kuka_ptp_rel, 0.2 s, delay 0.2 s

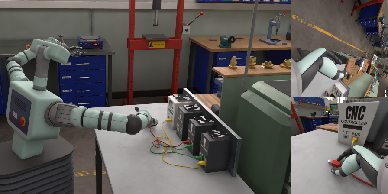R joints 77 68 -77 96 -144 33 -80, 653 -196 12, 22 63 -75, 94 -34 0, 14, tips 13 20 104, 13 57 106, 5 37 62. L joints 38 100 -6 85 140 -55 142, 596 447 341, 74 -65 17, -39 -20 90, 13, tips 13 -21 104, 13 -58 105, 5 -36 62. Torso joints 174. Base. Camera -621 -1565 914, 62 69 -36, 75 -66 4

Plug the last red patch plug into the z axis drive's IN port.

R: GRIP(2.8)
R: SET_thumb({thumb_x 0.4, thumb_y 2.0, thumb_z 0.1})
R: SET_index({index_x 1.0, index_y -4.9, index_z 0.2})
L: GRIP(13.1)
